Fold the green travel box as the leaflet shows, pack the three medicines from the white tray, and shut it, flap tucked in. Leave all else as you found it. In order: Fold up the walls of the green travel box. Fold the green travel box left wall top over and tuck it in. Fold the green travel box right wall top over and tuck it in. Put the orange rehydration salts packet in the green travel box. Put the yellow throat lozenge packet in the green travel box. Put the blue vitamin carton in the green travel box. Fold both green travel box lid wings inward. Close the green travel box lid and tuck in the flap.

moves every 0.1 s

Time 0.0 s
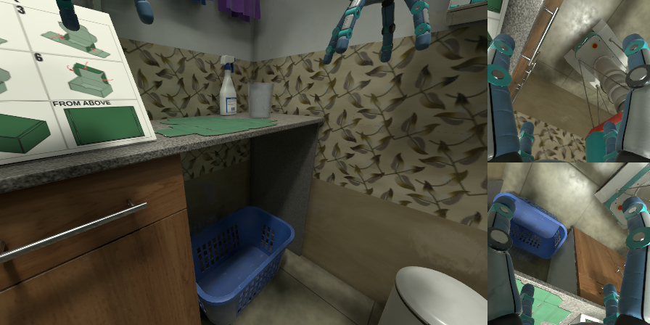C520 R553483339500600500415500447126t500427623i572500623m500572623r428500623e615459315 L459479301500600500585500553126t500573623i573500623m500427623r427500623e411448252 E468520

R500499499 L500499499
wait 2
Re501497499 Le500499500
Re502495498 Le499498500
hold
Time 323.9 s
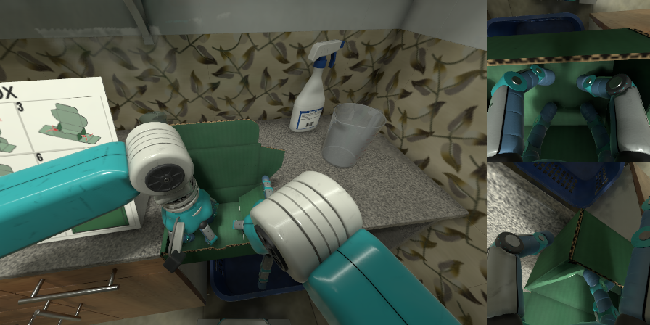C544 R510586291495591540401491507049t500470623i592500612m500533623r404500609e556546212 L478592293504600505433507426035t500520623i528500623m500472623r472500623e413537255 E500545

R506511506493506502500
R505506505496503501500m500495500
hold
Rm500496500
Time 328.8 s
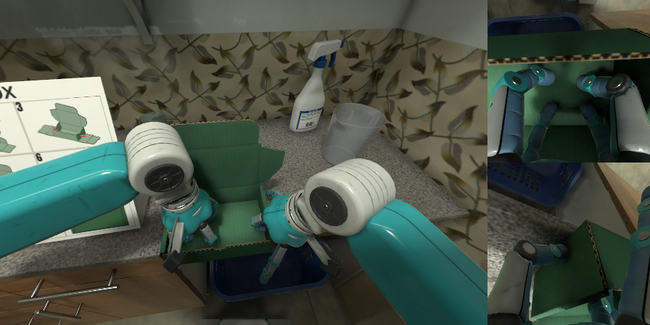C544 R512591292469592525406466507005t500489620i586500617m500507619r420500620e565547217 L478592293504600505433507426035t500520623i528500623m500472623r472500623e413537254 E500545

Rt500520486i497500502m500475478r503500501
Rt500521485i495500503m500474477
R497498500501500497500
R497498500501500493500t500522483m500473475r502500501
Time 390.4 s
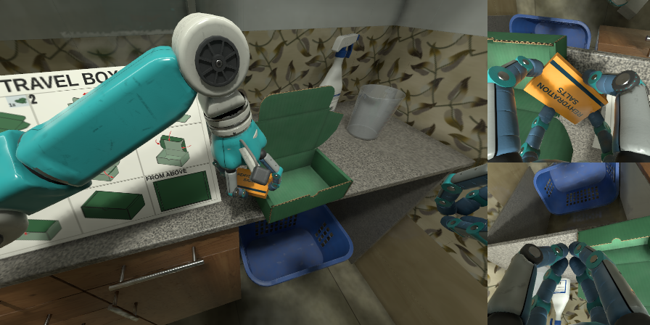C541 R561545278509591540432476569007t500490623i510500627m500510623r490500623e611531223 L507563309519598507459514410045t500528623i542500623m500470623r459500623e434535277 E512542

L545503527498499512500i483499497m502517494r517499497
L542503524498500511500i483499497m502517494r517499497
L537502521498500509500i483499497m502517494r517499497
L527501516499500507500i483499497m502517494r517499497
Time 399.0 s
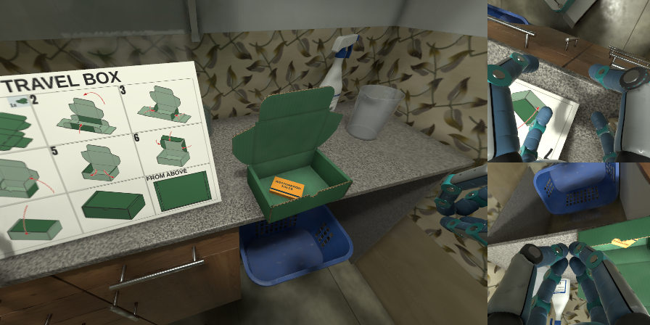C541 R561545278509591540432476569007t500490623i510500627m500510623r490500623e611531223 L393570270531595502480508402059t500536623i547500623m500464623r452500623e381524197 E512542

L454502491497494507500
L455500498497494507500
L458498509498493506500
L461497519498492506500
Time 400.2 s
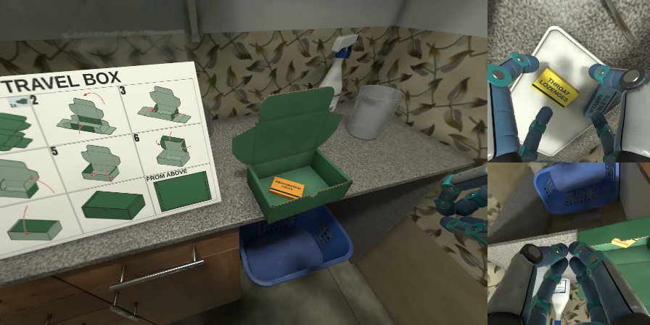C541 R561545278509591540432476569007t500490623i510500627m500510623r490500623e611531223 L345570301503600499516499401059t500536623i547500623m500464623r452500623e366518233 E512542

L488497525500495504500
L496498508
hold
hold
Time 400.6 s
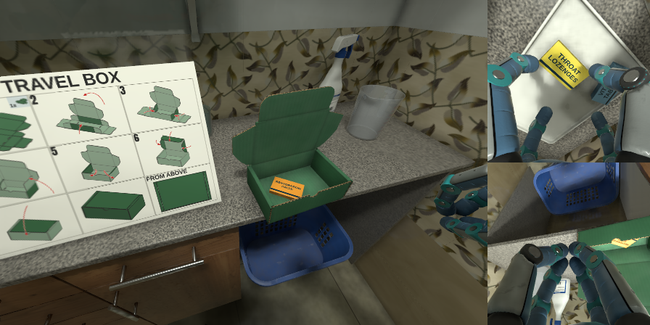C541 R561545278509591540432476569007t500490623i510500627m500510623r490500623e611531223 L342569308500600499520499402059t500536623i547500623m500464623r452500623e366517240 E512542

L500512499500501500500
L500525499500502500500
L501526498500502500500
L501520498
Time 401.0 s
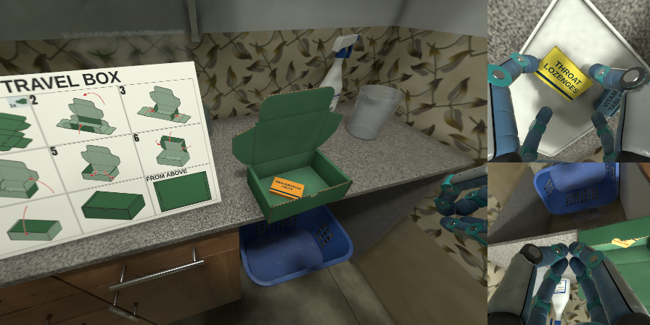C541 R561545278509591540432476569007t500490623i510500627m500510623r490500623e611531223 L342576308500600499518499402059t500536623i547500623m500464623r452500623e368519241 E512542

L500515499501501500500
L500513500
L500512500
L500511499
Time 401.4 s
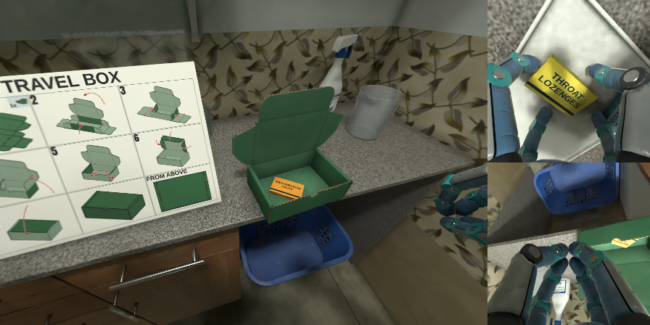C541 R561545278509591540432476569007t500490623i510500627m500510623r490500623e611531223 L342584307500600500517500401059t500536623i547500623m500464623r452500623e370521241 E512542

L500506499
hold
L500500500r499500500
hold
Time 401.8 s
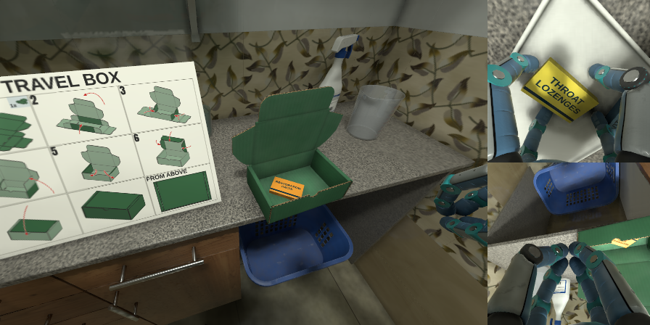C541 R561545278509591540432476569007t500490623i510500627m500510623r490500623e611531223 L342586307500600500517500401059t500536623i547500623m500464623r452500623e370521242 E512542

Lt500496500i495500500m500504500r504500500
L500500500500500500500r505500500
Lt500495500m500504500
Lt500495500i495500500m500505500r505500500
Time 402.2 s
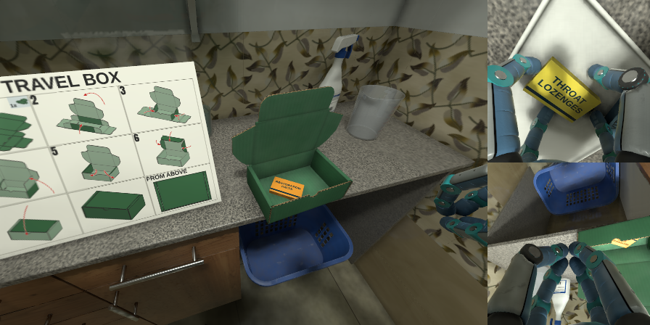C541 R561545278509591540432476569007t500490623i510500627m500510623r490500623e611531223 L342586307500600499517499401055t500535623i545500623m500467623r456500623e370521242 E512542

Lt500495500i495500500r505500500
Lt500494500i495500500m500504500r505500500
R499499500 Li495500500m500504500r505500500
Lt500493499i500500501m500505500r500500501
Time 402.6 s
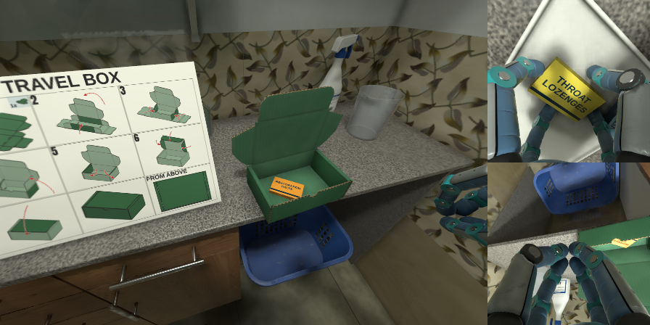C541 R561545278509591540432476569007t500490623i510500627m500510623r490500623e611531223 L342586307500600499517499401050t500533624i541500623m500470623r460500623e370521242 E512542

L499499501t500493499m500499500r499500500
L500491501t500493499m500499500
L500481500t500495500
L500476500t500498499i495500499m500506499r505500499
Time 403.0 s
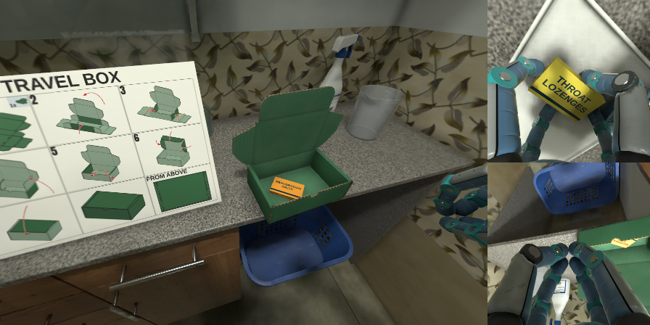C541 R561545278509591540432476569007t500490623i510500627m500510623r490500623e611531223 L342582307500600500517500401044t500527623i542500624m500470623r459500623e369520241 E512542

L500477499t500495498i488500498m500514496r512500498
L500486499t500491496i481500495m500520493r518500496
Lt500489496r518500496
L500498500t500490496
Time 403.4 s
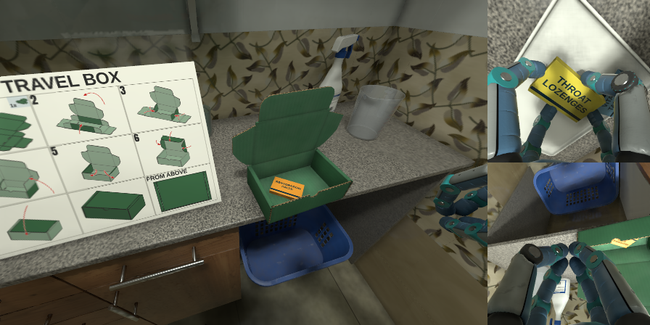C541 R561545278509591540432476569007t500490623i510500627m500510623r490500623e611531223 L342576307500600500517500401040t500526623i539500623m500472623r461500623e367518240 E512542

hold
hold
hold
L500499500e496496499
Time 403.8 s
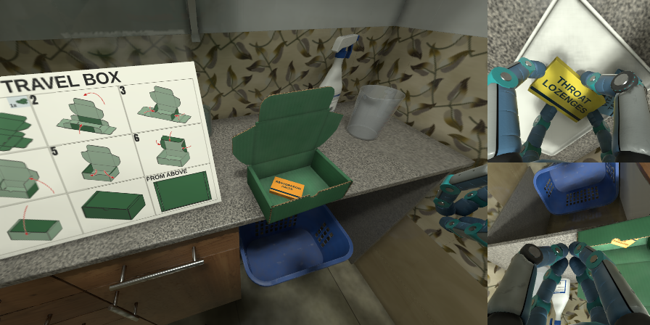C541 R561545278509591540432476569007t500490623i510500627m500510623r490500623e611531223 L342576307500600500517500401040t500525622i539500623m500472623r461500623e367518240 E512542

Le489486498
Le484478497
Le483474498
L500499500e484473500
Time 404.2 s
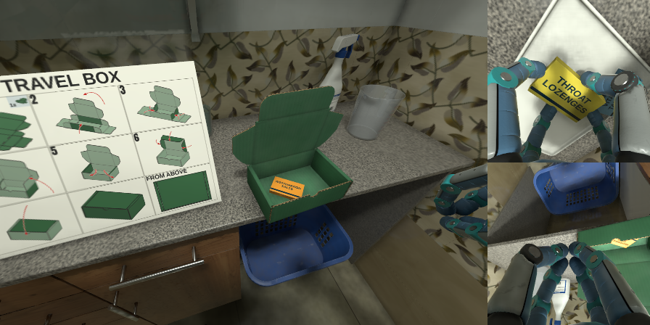C541 R561545278509591540432476569007t500490623i510500627m500510623r490500623e611531223 L342576307499600500517500401040t500525622i539500623m500472623r461500623e361510239 E512542

Le486472503
Le488472504
Le489472507
L504493491500501499500e489472497
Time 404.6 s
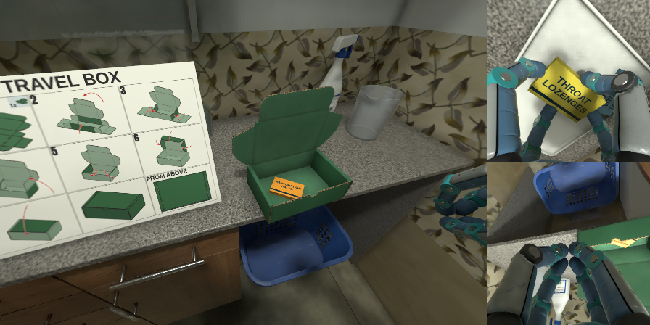C541 R561545278509591540432476569007t500490623i510500627m500510623r490500623e611531223 L342576307499600499517500401040t500525622i539500623m500472623r461500623e356497241 E512542

L511484475500503498500
L517483462500505496500
L522488456501508494500
L527494456501510492500
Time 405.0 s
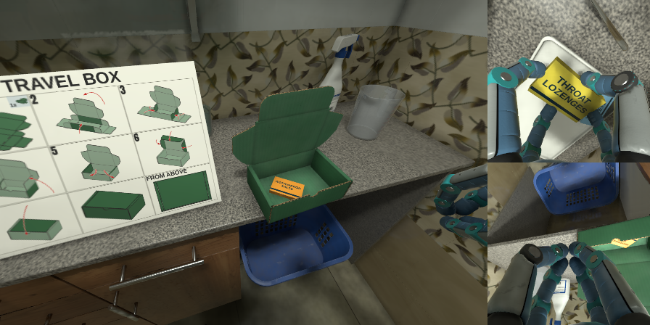C541 R561545278509591540432476569007t500490623i510500627m500510623r490500623e611531223 L349570293505600500509499400040t500525622i539500623m500472623r461500623e352486228 E512542

L530498459501510492500
L533501462501510493500
L537502463501510493500
L539503467502509493500
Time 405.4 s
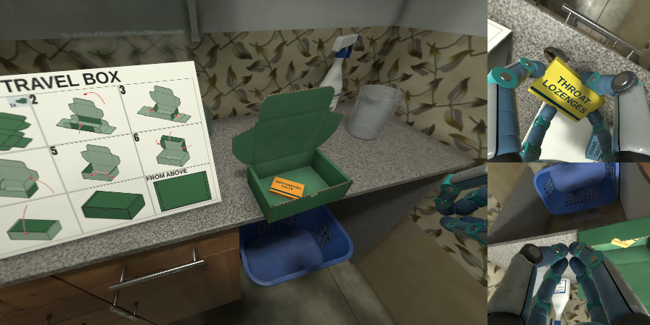C541 R561545278509591540432476569007t500490623i510500627m500510623r490500623e611531223 L364571275516599500494501400040t500525622i539500623m500472623r461500623e353483212 E512542

L540503471502508493500
L543502482502508493500
L546501497502507493500
L548500509502506493500
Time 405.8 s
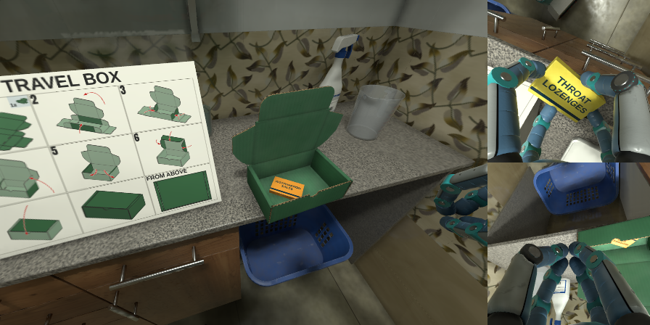C541 R561545278509591540432476569007t500490623i510500627m500510623r490500623e611531223 L383572268526596501483506402040t500525622i539500623m500472623r461500623e354485206 E512542

L548500514503506493500
L549499515503506493500
L549499515503505494500
L549499516503505494500
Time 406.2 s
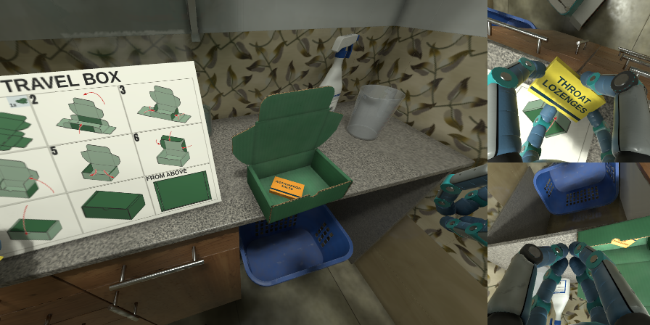C541 R561545278509591540432476569007t500490623i510500627m500510623r490500623e611531223 L405572274536593502475512404040t500525622i539500623m500472623r461500623e355494214 E512542

L549498516503505495500
L549497515502504497500
L550496514502503498500
L550496514502503499500
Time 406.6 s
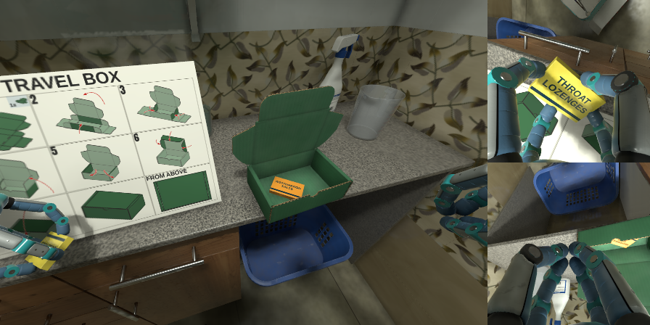C541 R561545278509591540432476569007t500490623i510500627m500510623r490500623e611531223 L425571280540591503470517406040t500525622i539500623m500472623r461500623e360508225 E512542

L550495515502503500500e525539531
L550495515502503501500
L550495515502502500500
L550494515502502500500
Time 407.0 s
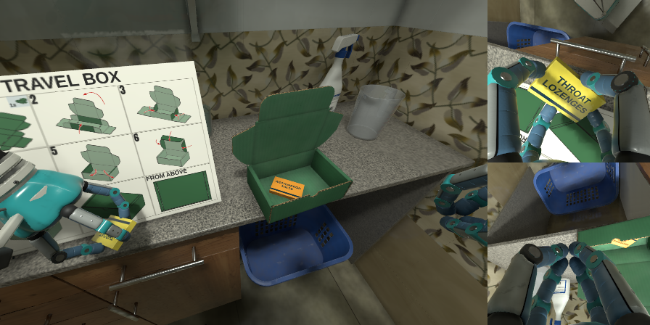C541 R561545278509591540432476569007t500490623i510500627m500510623r490500623e611531223 L450570287541591505466520408040t500525622i539500623m500472623r461500623e372524239 E512542

L549494515502502501500i484499497m500518493r517499496
L549492515502502503500
L549490515501501504500
L549489515501500504500
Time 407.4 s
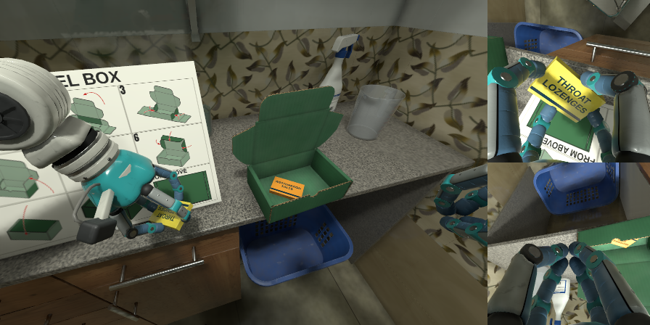C541 R561545278509591540432476569007t500490623i510500627m500510623r490500623e611531223 L472567294537593506463521410040t500525622i539500623m500472623r461500623e391534257 E512542

L550489515502500504500
L549490516502500505500
L548493518501500506500
L547497522499500508500
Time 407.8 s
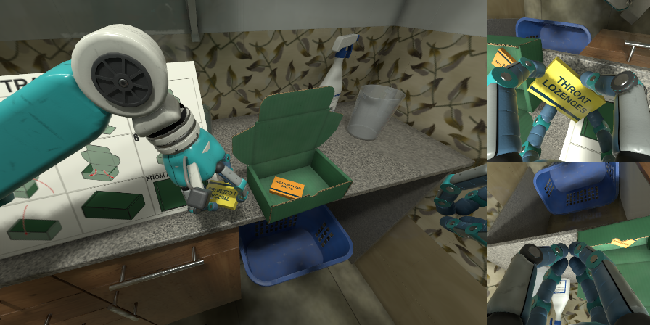C541 R561545278509591540432476569007t500490623i510500627m500510623r490500623e611531223 L494563301529595508461520410040t500525622i539500623m500472623r461500623e414536272 E512542

L546500525498500510500
L545502526498500511500i483499496r517499496
L545503527498499512500
L543504525498499511500
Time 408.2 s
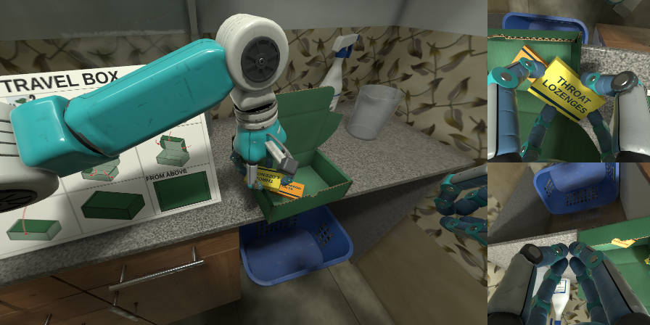C541 R561545278509591540432476569007t500490623i510500627m500510623r490500623e611531223 L514565313513599505459510409040t500525622i539500623m500472623r461500623e441527285 E512542

L540506523498500510500
L532511519499500509500t500491497i483499497r517499496
L520520512500500506500i483499497r517499496
L509528506500500502500i483499496r517499496
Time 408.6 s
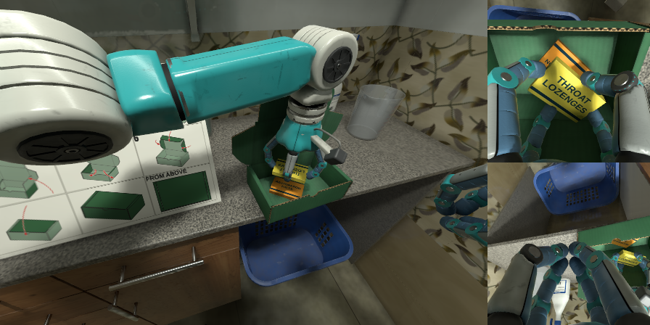C541 R561545278509591540432476569007t500490623i510500627m500510623r490500623e611531223 L528570321499600503458502409040t500526623i539500623m500472623r461500623e462515288 E512542

L503530502i483499496r517499496
L500526500i483499496r517499496
L499520500i484499496r517499496
L499512499i484499496r517499496
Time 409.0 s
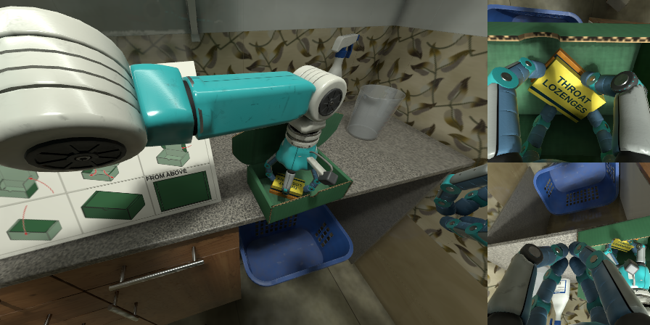C541 R561545278509591540432476569007t500490623i510500627m500510623r490500623e611531223 L528582321499600503458502409040t500526623i539500623m500472623r461500623e467515286 E512542

L499505499i484499496r517499496
Li484499497r517499496
Li484499497r517499496
L499501499500499501500
Li484499497r517499496
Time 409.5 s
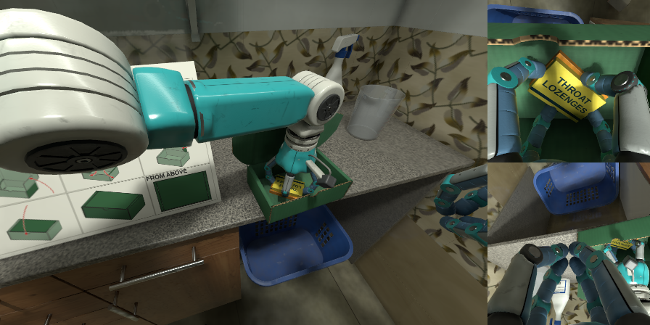C541 R561545278509591540432476569007t500490623i510500627m500510623r490500623e611531223 L529583322499600503458502409040t500526623i539500623m500472623r461500623e467516285 E512542

Li484499497r517499496
Lt500507500i507500501m500496500r493500501
hold
Lm500497499
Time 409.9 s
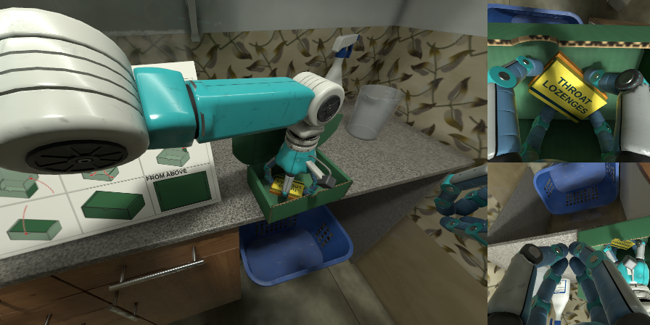C541 R561545278509591540432476569007t500490623i510500627m500510623r490500623e611531223 L528584321499600503458502409046t500530623i542500624m500471623r458500623e467516285 E512542

Lt500505500i506500500m500496500r494500500
Lt500501500i504500499
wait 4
Lt500500501
hold
hold
hold
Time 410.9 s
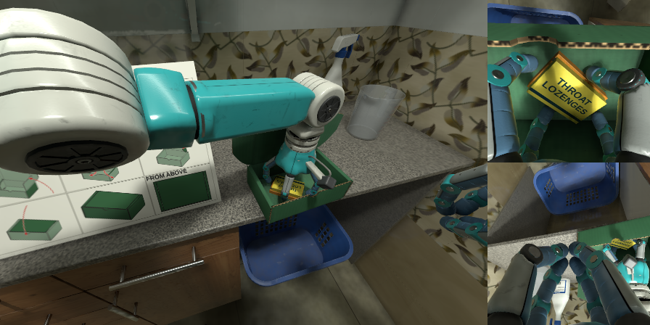C541 R561545278509591540432476569007t500490623i510500627m500510623r490500623e611531223 L528584321498600503458502409052t500533623i548500623m500467623r452500623e467516285 E512542

L500485500
L500471500e491496510
L500466499
L498468498500501499500
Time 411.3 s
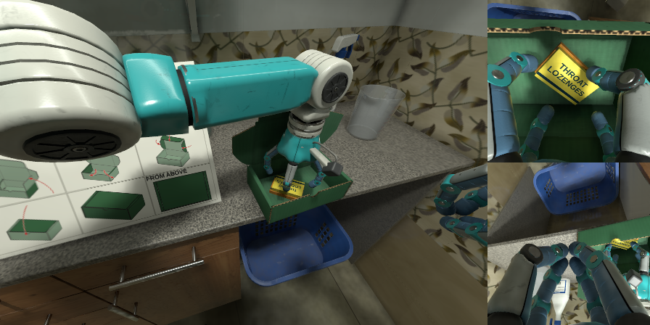C541 R561545278509591540432476569007t500490623i510500627m500510623r490500623e611531223 L528574321498600503458502409052t500533624i548500623m500467623r452500623e464514288 E512542

L491474494500501497500
L480480488501500495500
L469487481501500492500
L462492477502500490500
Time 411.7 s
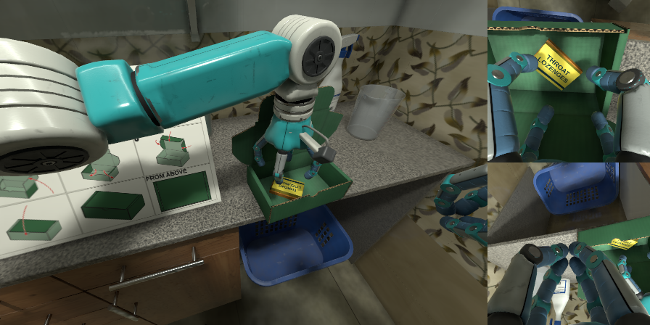C541 R561545278509591540432476569007t500490623i510500627m500510623r490500623e611531223 L521566317507600504458507409052t500533624i548500623m500467623r452500623e450522289 E512542

L459494474502500490500
L460494474502500490500
L460495475502501489500
L459495475502501489500
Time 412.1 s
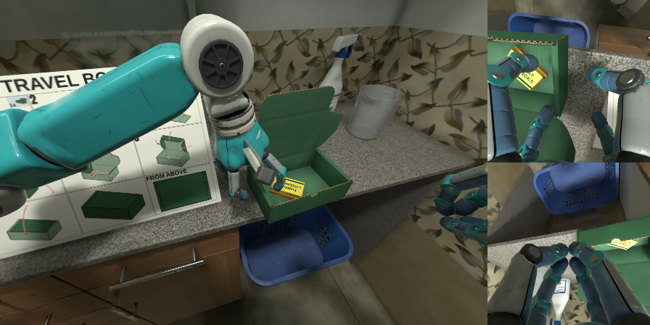C541 R561545278508591540432476569007t500490623i510500627m500510623r490500623e611531223 L503563306523597508460516410052t500533624i548500623m500467623r452500623e425533280 E512542

L458497476501500491500
L459499478500500493500
L458501480499500495500
L460503483499500496500
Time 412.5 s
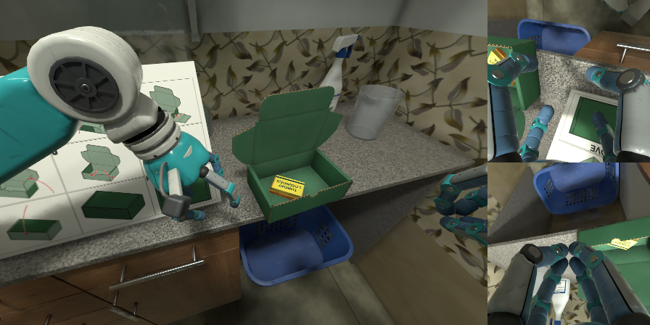C541 R561545278509591540432476569007t500490623i510500627m500510623r490500623e611531223 L484563297534594508462521410052t500533624i548500623m500467623r452500623e402536266 E512542

L476502489
L493500496
L500499500
hold
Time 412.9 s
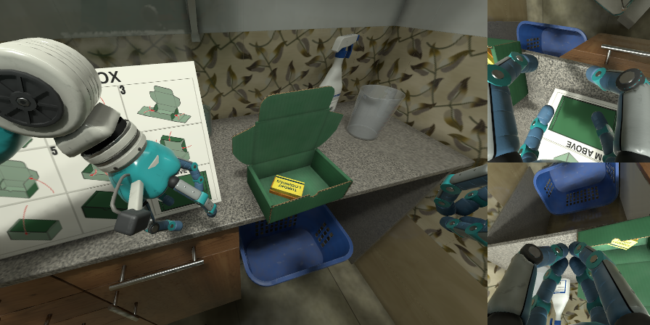C541 R561545278509591540432476569007t500490623i510500627m500510623r490500623e611531223 L478564294536593508463522410052t500533624i548500623m500467623r452500623e396535262 E512542

hold
hold
hold
L500499500
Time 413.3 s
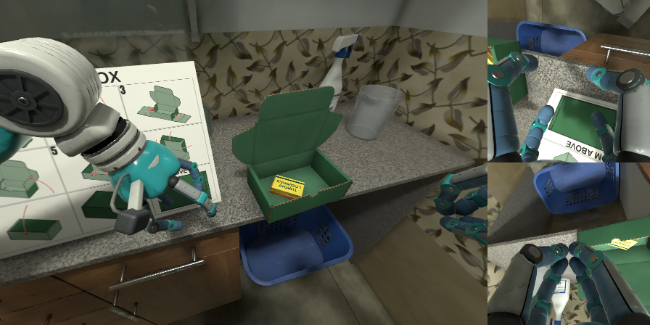C541 R561545278509591540432476569007t500490623i510500627m500510623r490500623e611531223 L478564294536593507463522410052t500533624i548500623m500467623r452500623e396535262 E512542

hold
L499499499
hold
hold
hold
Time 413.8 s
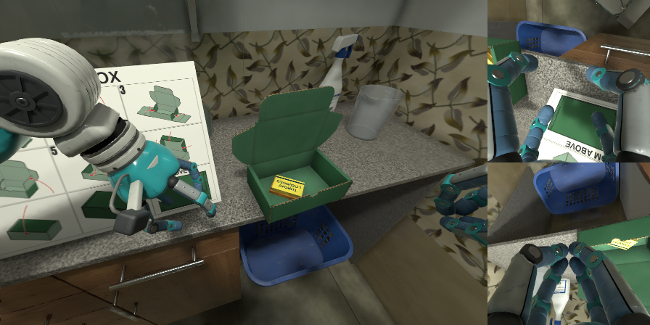C541 R561545278509591540432476569007t500490623i510500627m500510623r490500623e611531223 L478564294536593507463522410052t500533624i548500623m500467623r452500623e395535262 E512542

L498498500499501499500
L494498500e498502492
L489499501499501498500e499506483
L484499500499502497500e498508476
